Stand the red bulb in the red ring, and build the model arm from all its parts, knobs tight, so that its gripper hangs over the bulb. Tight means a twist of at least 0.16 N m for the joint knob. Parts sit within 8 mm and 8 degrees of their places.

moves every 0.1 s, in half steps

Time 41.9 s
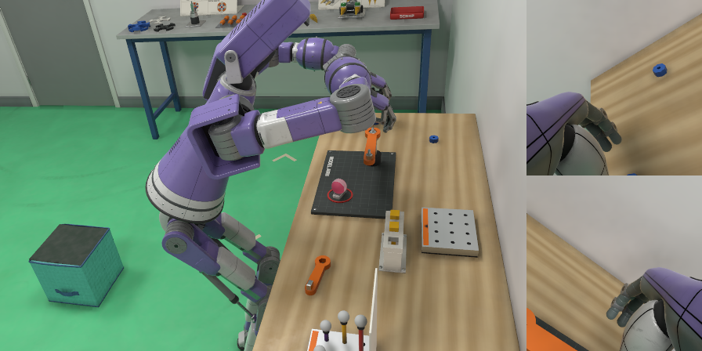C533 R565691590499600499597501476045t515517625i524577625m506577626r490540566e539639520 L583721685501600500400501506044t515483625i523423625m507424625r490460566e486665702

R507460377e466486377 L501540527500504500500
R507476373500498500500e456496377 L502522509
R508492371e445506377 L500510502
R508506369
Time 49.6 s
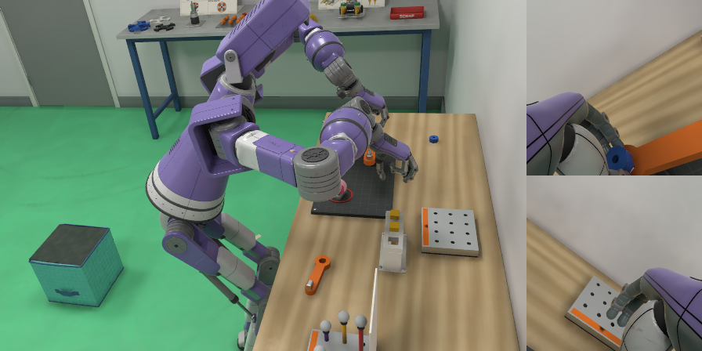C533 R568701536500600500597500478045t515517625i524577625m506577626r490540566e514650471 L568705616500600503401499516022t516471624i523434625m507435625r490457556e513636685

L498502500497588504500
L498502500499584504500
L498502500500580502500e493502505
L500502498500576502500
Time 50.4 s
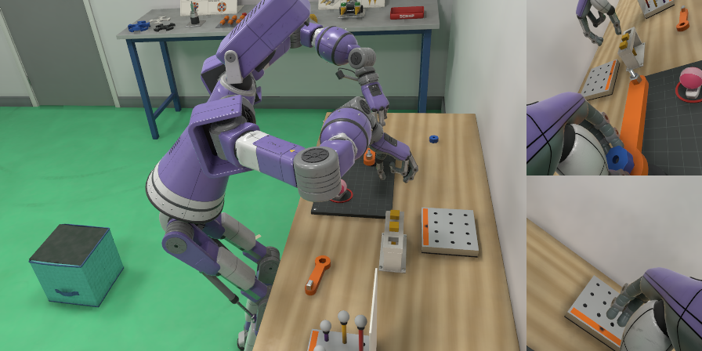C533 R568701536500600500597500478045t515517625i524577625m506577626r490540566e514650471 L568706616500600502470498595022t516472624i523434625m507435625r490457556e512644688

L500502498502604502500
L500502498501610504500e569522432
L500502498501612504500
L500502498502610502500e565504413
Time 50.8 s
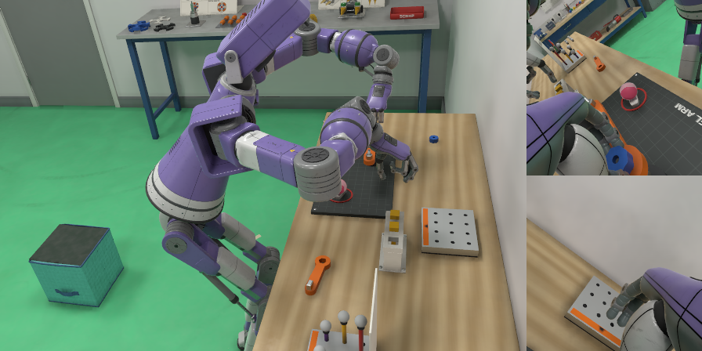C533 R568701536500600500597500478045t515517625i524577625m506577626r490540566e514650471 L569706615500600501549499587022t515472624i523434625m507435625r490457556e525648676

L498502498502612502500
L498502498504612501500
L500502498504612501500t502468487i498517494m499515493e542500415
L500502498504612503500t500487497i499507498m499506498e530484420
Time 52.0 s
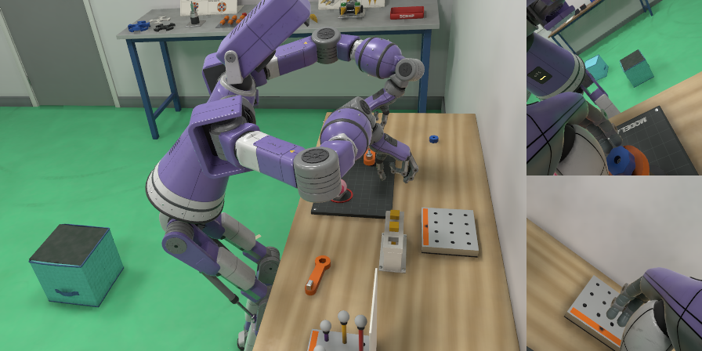C533 R568701535500600500597500478045t515517625i524577625m506577626r490540566e514650471 L568705615500600502600500501039t515480624i523425625m507426625r490458560e537646653

L501498504501390496500m499500500r500501505
L500498502498388498500t500499500r500501505
L500496502498386498500e449498592
L500498502498386498500
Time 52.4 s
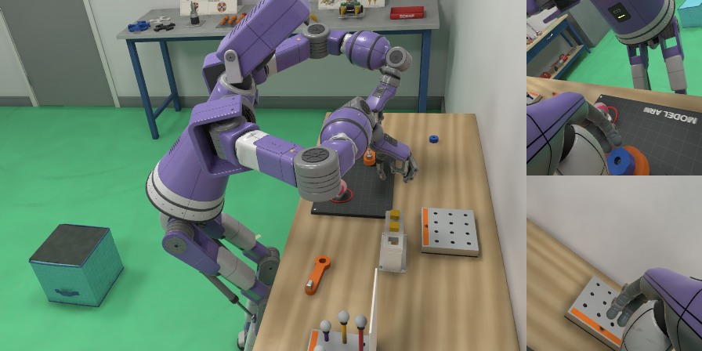C533 R568701535500600500597500478045t515517625i524577625m506577626r490540566e514650471 L569705615501600503570498572039t515480624i523426625m506426625r490459565e529647669

L500498502498388498500e434484585
L498496502498390498500
L498498502498390498500e430470563
L498500500498396498500
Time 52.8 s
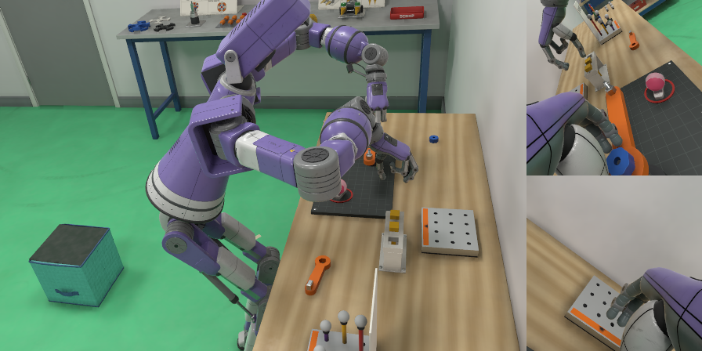C533 R568701536500600500597500478045t515517625i524577625m506577626r490540566e514650471 L568705616500600504497496600039t515480624i523426625m506426625r490459566e515643684

L498498500499408496500
L498498500499414496500
L498500500498422498500
L498500500498426498500e489486502
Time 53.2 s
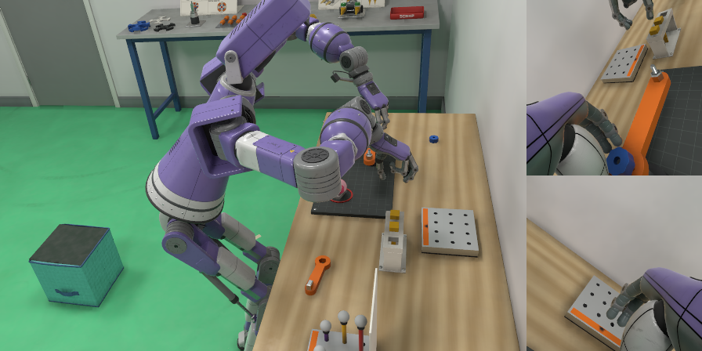C533 R568701536500600500597500478045t515517625i524577625m506577626r490540566e514650471 L568705616500600503439498579039t515480624i523426625m506426625r490459566e508634688

L498500498500426498500e501520506
L500500500500418498500
L502498500501410496500
L500500498501402496500
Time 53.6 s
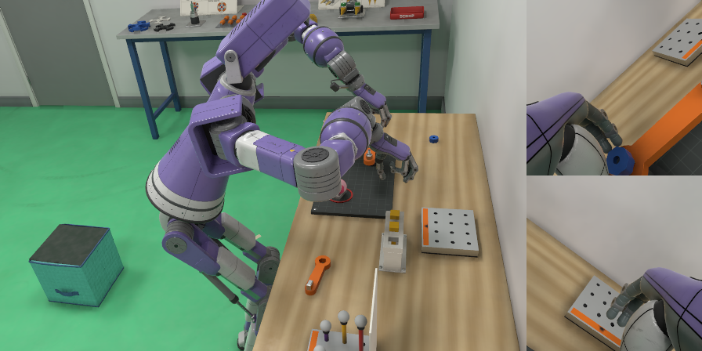C533 R568701536500600500597500478045t515517625i524577625m506577626r490540566e514650471 L568705616499600503406498534039t515480624i523426625m506426625r490459566e510636687

L500500498501394496500e559482441
L502502498501390496500
L502502498501388496500e569482412
L500502498500386498500
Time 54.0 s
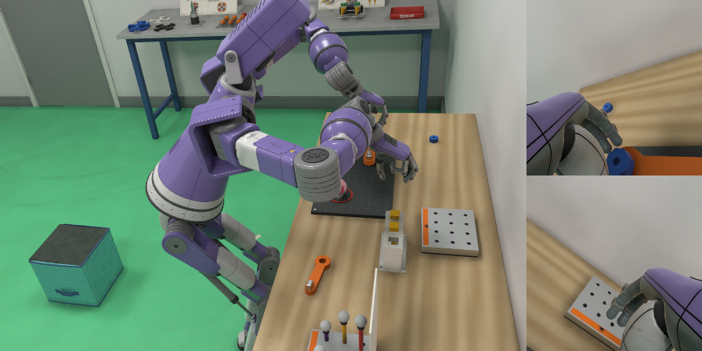C533 R568701536500600500597500478045t515517625i524577625m506577626r490540566e514650471 L568705615500600501409501458039t515480624i523426625m506426625r490459566e523634673

L498500498502392498500t500498500i500501500m500501500
L498502498502422500500t500495500i500505500m500504500e538500434
L498502500502464500500t500495500
Lt500495500i500505500m500504500
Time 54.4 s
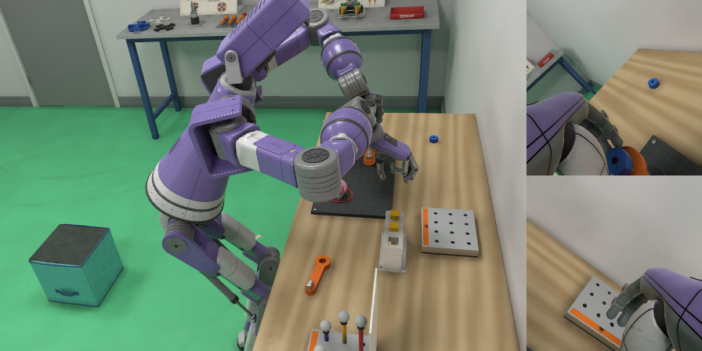C533 R569701535500600500597500478045t515517625i524577625m506577626r490540566e514650471 L568705615500600502443501418033t515477624i523429625m506428625r490459566e530633661

L498502502t500495500i500505500m500504500
Lt500496500i500505500m500504500
Lt500501500i501500500m500504500
L500502500502502502500t500494498i500503499m500502499
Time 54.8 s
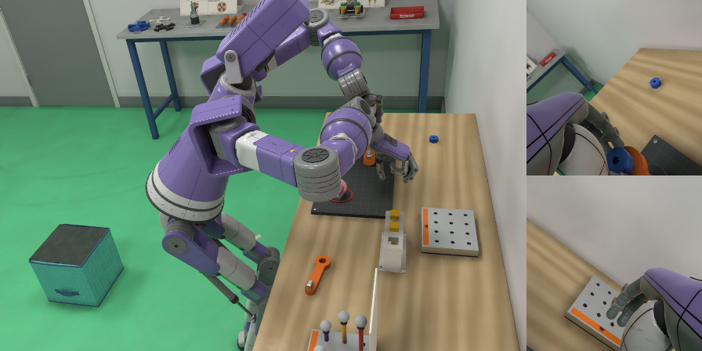C533 R568701536500600500597500478045t515517625i524577625m506577626r490540566e514650471 L568705615500600502444502417026t515474625i524433626m506433625r490459566e530633660

L500502500500536502500t502478493i499511497m500508497r500500498
L500502500500578502500t503470489i498515495m500512495r500500497
L500500502500604502500e448500583
L500500502500610502500t503470488i497516495m499515494r500500497
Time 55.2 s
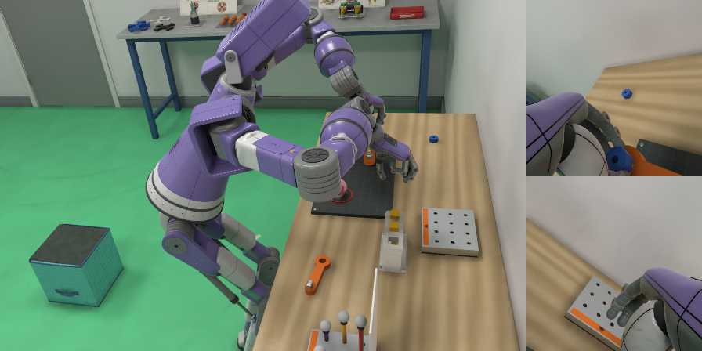C533 R568701535500600500597500478045t515517625i524577625m506577626r490540566e514650471 L568705615500600503418501442022t516471624i524434625m506433625r490459563e525633670

L500500502500610502500t503466486i497518494m499516493r500500497
L500500502499610504500t504463483i497520493m499518492e431518578
L502500502499604504500r500500497
L502500502498596502500
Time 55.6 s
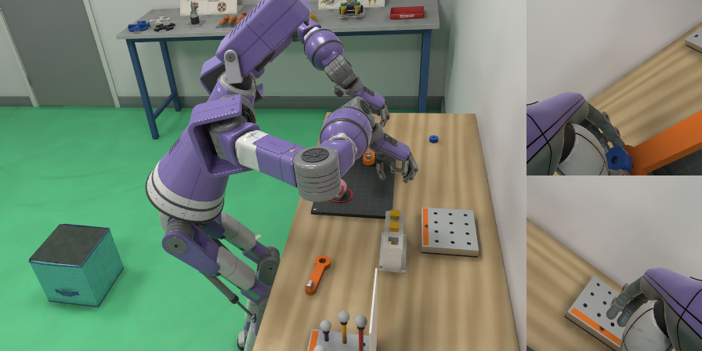C533 R568701536500600500597500478045t515517625i524577625m506577626r490540566e514650471 L568705616499600504403498525021t516470624i524434625m505434624r490459560e512637686

L502500502498590502500r500499497e468508526
L502500500498584502500
L502500500498578502500
L502500500498576502500r500499499
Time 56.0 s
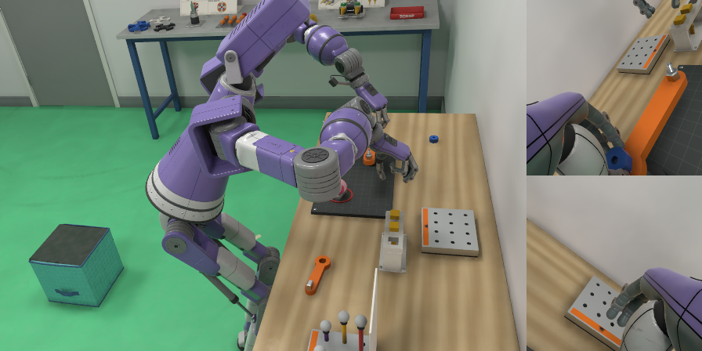C533 R568701535500600500597500478045t515517625i524577625m506577626r490540566e514650471 L568705616500600503435498576021t516470624i524434625m505434624r490458557e508639690

L502500498500578502500
L502500498500582502500
L502500498500592502500
L502500498502602502500
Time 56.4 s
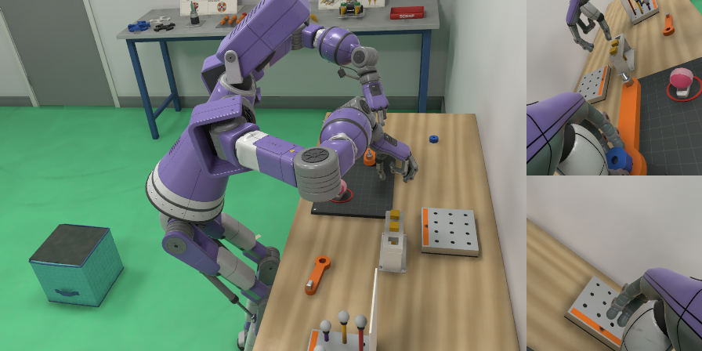C533 R568701536500600500597500478045t515517625i524577625m506577626r490540566e514650471 L568705616500600502487498599021t516471624i524434625m505434624r490457556e513646687

L503500496502610502500e568522436
L501500496501612504500
L501500496501614504500e569506412
L501500496502612502500
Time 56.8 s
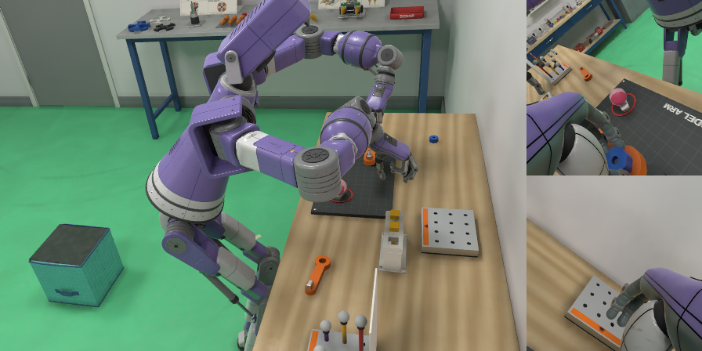C533 R568701536500600500597500478045t515517625i524577625m506577626r490540566e514650471 L568705616500600502553498585021t516471624i524435625m505434624r490457556e527650673

L499500496502612502500e553500409
L499500496502614502500t502467486i497518494m500515494r500499499
L499500496504610503500t500484495i499508498m500507498e532488421
L499500496504610503500t499500500i500499500m500499500r500501500e522478431
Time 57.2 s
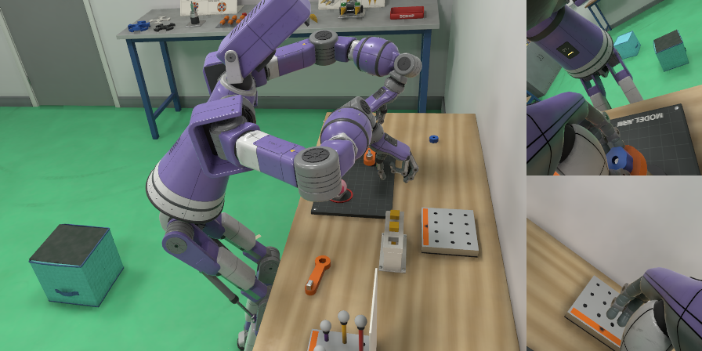C533 R569701536500600500597500478045t515517625i524577625m506577626r490540566e514650471 L569705615500600500598500521022t517471624i524434625m505434624r490457556e536650656

L498500498504582501500t500501500i500499500r500501501
L498500498504542501500t499501500i500498500m500498500
L500500500t499501500i500498500m500498500
L500498500t498502499i500497500m500496500
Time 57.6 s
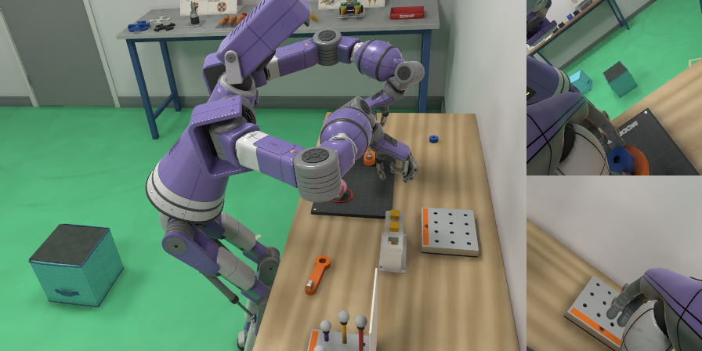C533 R568701536500600500597500478045t515517625i524577625m506577626r490540566e514650471 L568705615499600502597501475028t517475625i524431625m505432625r490458556e538648650

L500496502500470498500t498508499i499493499m500493500r500501504
L500496502501426496500i499495500m501495501r500502506
L501500504501398496500t499504500i500497500r500502506e480506557
L502498502500390498500r500501505
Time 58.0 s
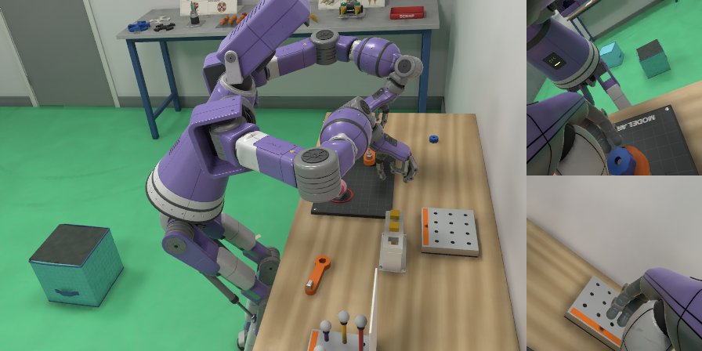C533 R568701535500600500597500478045t515517625i524577625m506577626r490540566e514650471 L568705615501600502600499508040t516481624i524426625m506426625r490459561e535649656

L502496502500388498500i500501500r500500504e461498580
L502498502498388498500e452494586
L500498502498388498500
L499498504498386498500e433490588
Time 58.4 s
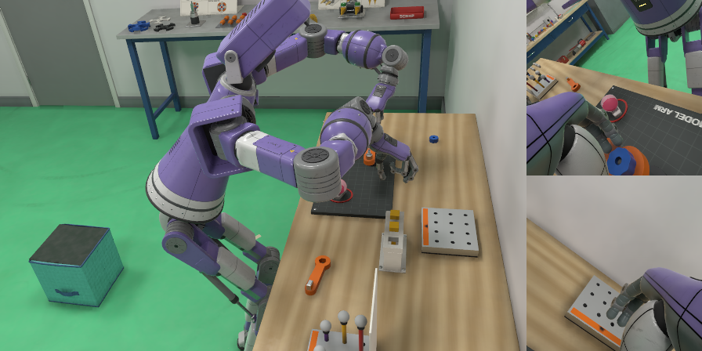C533 R568701535500600500597500478045t515517625i524577625m506577626r490540566e514650471 L568705615500600503557498582040t515481624i524426625m506426626r490460566e526648673

L499498504499386496500
Re500498500 L498498502499388496500e429474567
L498498500498398498500
L498498500498404498500
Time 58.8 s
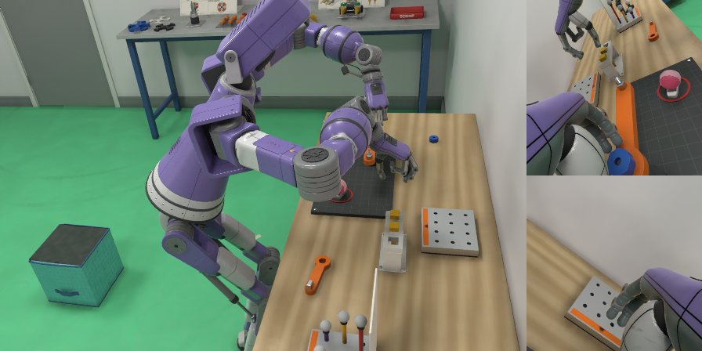C533 R568700536500600500597500478045t515517625i524577625m506577626r490540566e514650471 L568704616500600503490497599040t515481624i524427625m506426626r490460566e513643687

L498502500499412496500e464458517
L498498500499422496500
L498498500498426498500e487482503
L498500500500426498500e497508505
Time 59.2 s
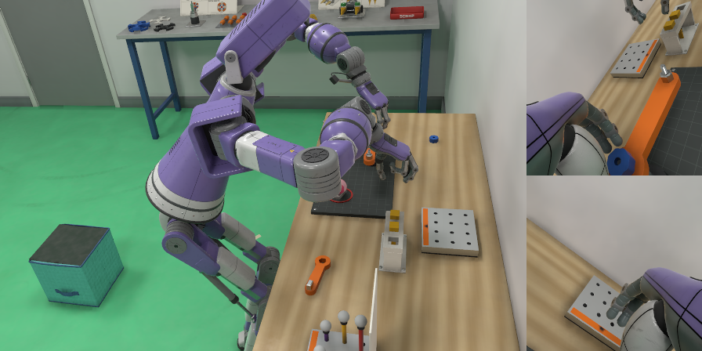C533 R568701535500600500597500478045t515517625i524577625m506577626r490540566e514650471 L568704616500600503431498572040t515481624i524427625m506426626r490460566e507636689

L500502500500420498500
L502498498500414498500
L500498498501406496500
L500500498501398496500e556484444
